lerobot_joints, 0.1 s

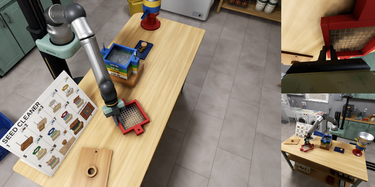R joints 25 55 -8 84 8 13 1, 647 -368 31, 39 -30 -87, 59 81 -1, 12. Torso joints 527. Base. Camera 953 -800 1052, -22 53 -82, 91 41 1
{"j1.pos": 25.1, "j2.pos": 54.7, "j3.pos": -7.7, "j4.pos": 83.6, "j5.pos": 7.8, "j6.pos": 12.9, "j7.pos": 1.1, "grip.pos": 11, "t1.pos": 526.8, "forward.pos": 0.0, "left.pos": 0.0, "turn_left.pos": 0.0}

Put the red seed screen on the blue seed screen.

{"j1.pos": 25.9, "j2.pos": 50.2, "j3.pos": -6.5, "j4.pos": 85.5, "j5.pos": 7.0, "j6.pos": 15.6, "j7.pos": -0.5, "grip.pos": 0, "t1.pos": 527.0, "forward.pos": 0.0, "left.pos": 0.0, "turn_left.pos": 0.0}
